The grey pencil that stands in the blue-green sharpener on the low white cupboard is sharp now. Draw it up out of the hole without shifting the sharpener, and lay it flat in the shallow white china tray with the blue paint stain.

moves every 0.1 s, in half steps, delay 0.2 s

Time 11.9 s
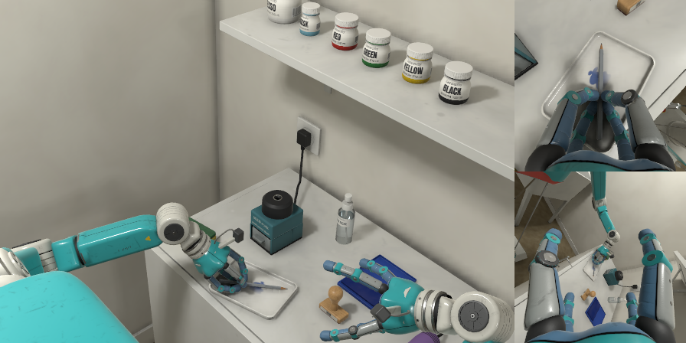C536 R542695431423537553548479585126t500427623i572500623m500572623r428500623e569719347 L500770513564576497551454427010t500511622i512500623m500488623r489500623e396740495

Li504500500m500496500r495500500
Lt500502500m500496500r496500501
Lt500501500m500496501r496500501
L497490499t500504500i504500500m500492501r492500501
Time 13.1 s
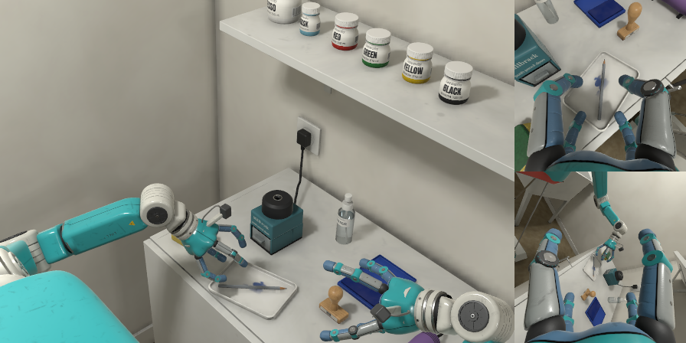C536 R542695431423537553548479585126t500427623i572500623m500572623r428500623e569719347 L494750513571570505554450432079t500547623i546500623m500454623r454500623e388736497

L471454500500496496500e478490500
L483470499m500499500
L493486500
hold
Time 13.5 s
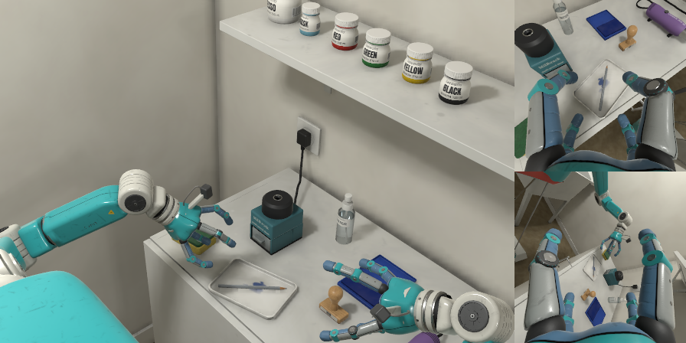C536 R542695431423537553548479585126t500427623i572500623m500572623r428500623e569719347 L488740514573567508555448435084t500549623i549500623m500451623r451500623e383733497

L499498498
hold
L499498498502500499500
hold
hold
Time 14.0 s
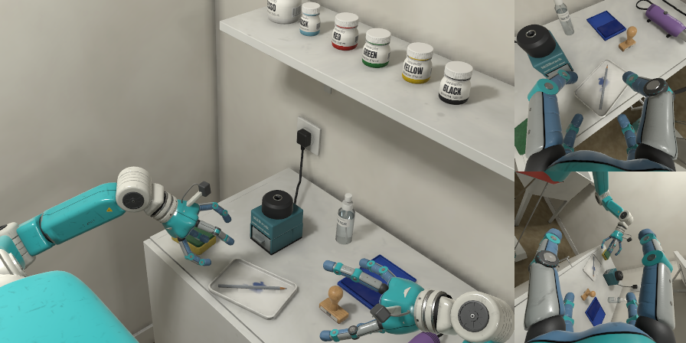C536 R542695431423537553548479585126t500427623i572500623m500572623r428500623e569719347 L488740514574567508555448435084t500549623i549500623m500451623r451500623e383733497

hold
hold
hold
hold
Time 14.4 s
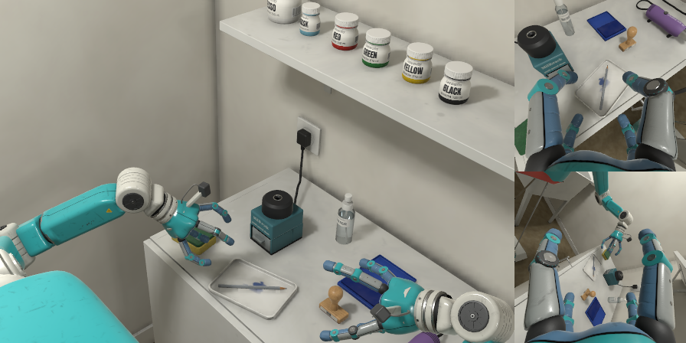C536 R542695431423537553548479585126t500427623i572500623m500572623r428500623e569719347 L488740514574567508555448434084t500549623i549500623m500451623r451500623e383733497

hold
hold
hold
hold
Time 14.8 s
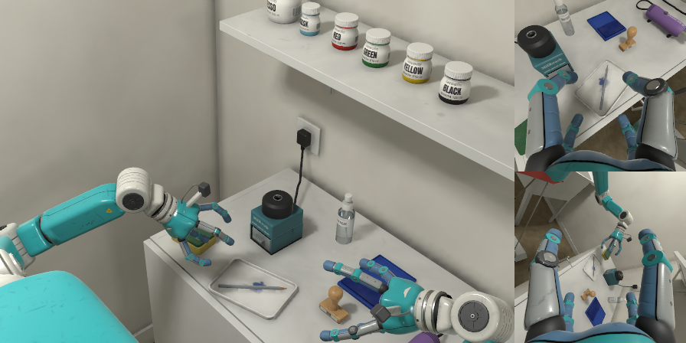C536 R542695431423537553548479585126t500427623i572500623m500572623r428500623e569719347 L488740514574567508555448434084t500549623i549500623m500451623r451500623e383733497

done
